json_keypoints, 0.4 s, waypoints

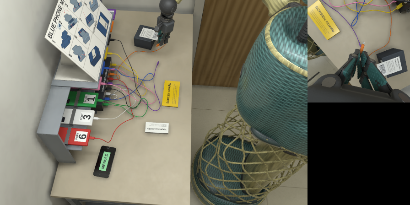R 625 -247 185, 6 9 -99, 81 -59 0, 6. Base. Camera 298 850 1396, 17 -50 -85, -95 -33 0
{"arm": {"points": [617.6, -258.0, 304.2, 614.4, -239.8, 184.9, 635.2, -255.0, 184.8]}, "base": [0.0, 0.0, 0.000]}

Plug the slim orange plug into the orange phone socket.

{"arm": {"points": [677.4, -303.2, 297.6, 666.2, -258.4, 186.4, 676.2, -274.7, 180.6]}}
